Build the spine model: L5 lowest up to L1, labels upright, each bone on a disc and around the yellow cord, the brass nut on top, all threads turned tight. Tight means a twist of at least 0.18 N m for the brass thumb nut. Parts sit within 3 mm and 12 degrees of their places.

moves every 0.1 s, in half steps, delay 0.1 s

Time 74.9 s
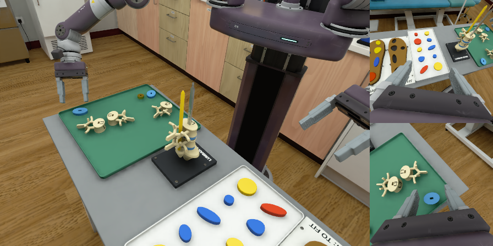C539 R411616416513578439402500480064e463535461 L575579341428566477473504596094e616475376

hold
R503498500500500500493
hold
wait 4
R506520505500504500500
R511542507500508500500
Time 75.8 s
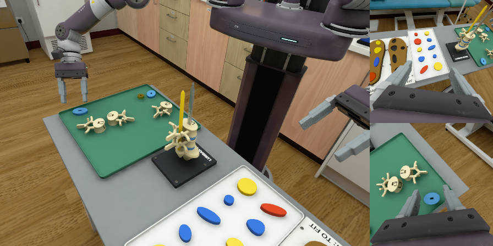C539 R411616416513578439402500480057e463535461 L575579341428566477473504596094e616475376

R509550505
R505542504
R504524502
R503506500
hold
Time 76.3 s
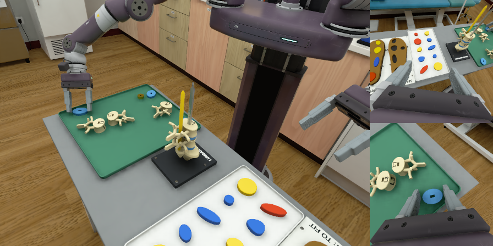C539 R413626417511578439401501483057e465545462 L575579341428566477473504596094e616475376

hold
R501498502501500502489
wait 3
R503498500500500500496
hold
hold
R502472499
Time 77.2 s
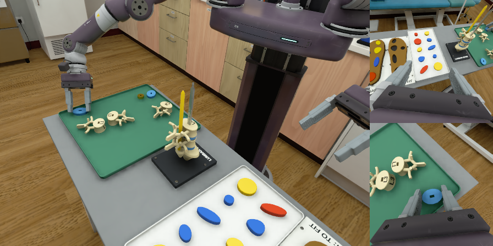C539 R413626417510579439401500483049e465545461 L575579341428566477473504596094e616475376

R502444499500502500500
R504412499503508500500
R510392497504516499500
R524378489507522499500
R543378480507524499500
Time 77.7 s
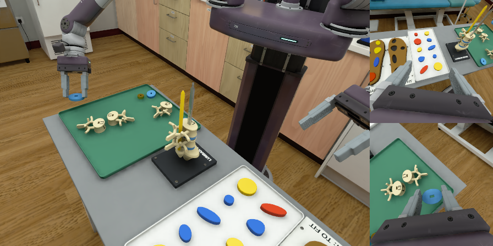C539 R414607416504580440400500492049e465523461 L575579341428566477473504596094e616475376

R566392467506528498500
R584408458506530498500
R596424451506532498500
R604436448505534496500
R607444445504534495500
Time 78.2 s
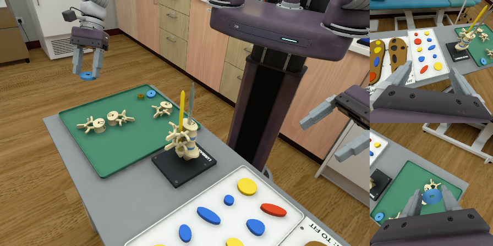C539 R433583406488583446402499520049e482487454 L575579341428566477473504596094e616475376

R607444445503534498500
R605444446502534499500
R604444448500536497500
R605444446499536498500
R605444446496534501500
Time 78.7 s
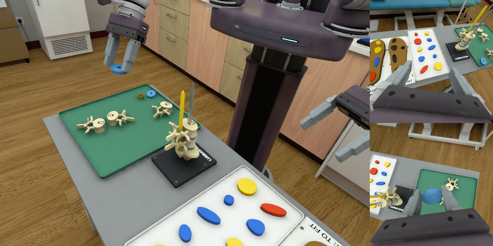C539 R460568391473584454414500551049e507469448 L575579341428566477473504596094e616475376

R607448445494532502500
R607454445494532502500
R610464443494530502500
R610474443494528505500
R604488448494524505500
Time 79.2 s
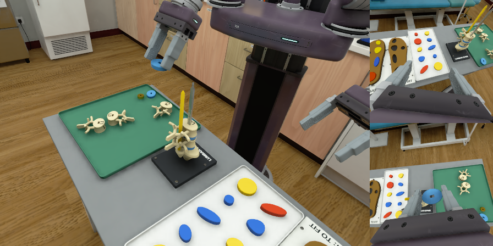C539 R492556374456581461435501576049e529458442 L575579341428566477473504596094e616475376

R593502453494520505500
R566510467497512502500
R541514481498504501500
R518510491
R504504499
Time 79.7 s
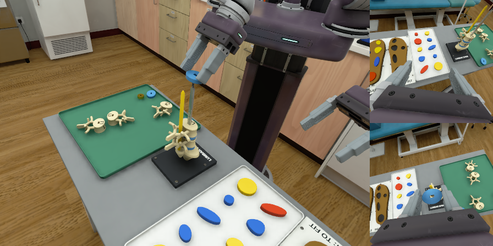C539 R508559366450579464442501582049e537462434 L575579340428566477473504596094e616475376

hold
hold
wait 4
R498498504
hold
hold
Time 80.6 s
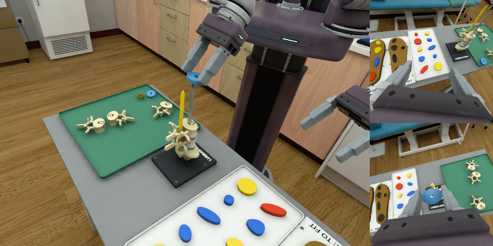C539 R507559366450579464442501582049e537462434 L575579341428566477473504596094e616475376

hold
R498500504
R496500501
R494502499499502498500
R494502499
R494504499
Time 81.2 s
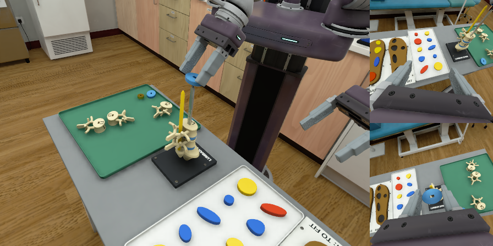C539 R506560366450579464443502582049e536463434 L575579341428566477473504596094e616475376

R496506501
R498508501
R500508503
R500508503
hold
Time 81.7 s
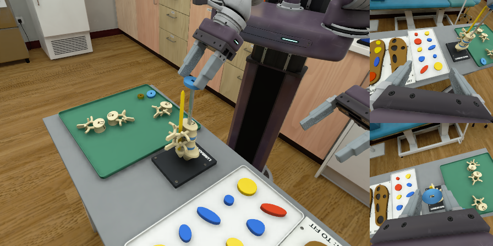C539 R506562366450579464443502582049e536464433 L575579341428566477473504596094e616475376

hold
hold
R500504503
R500516503
R500534503
R500558503
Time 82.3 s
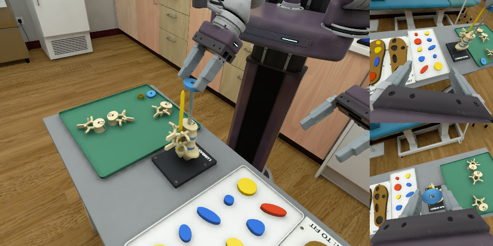C539 R506563366450578463443502582049e536466432 L575579341428566477473504596094e616475376

R500590503
R496590501
R496582501
R494570499
R497554500
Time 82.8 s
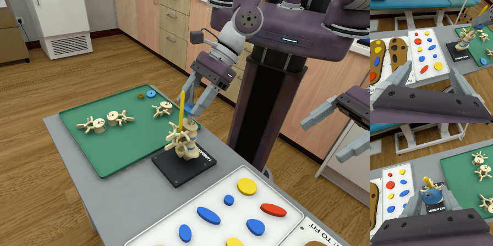C539 R506584366450579464443501582049e536482424 L576579341428566477473504596094e616475376

R497536500
R497522500
hold
R497502500
hold
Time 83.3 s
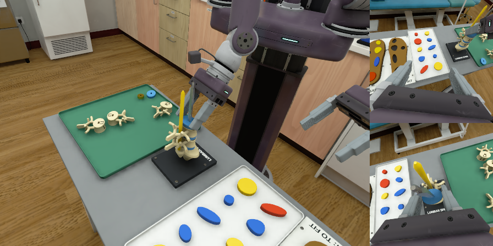C539 R506591365450579464443502582049e536486422 L575579341428566477473504596094e616475376

hold
R498500501
hold
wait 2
R500498503
hold
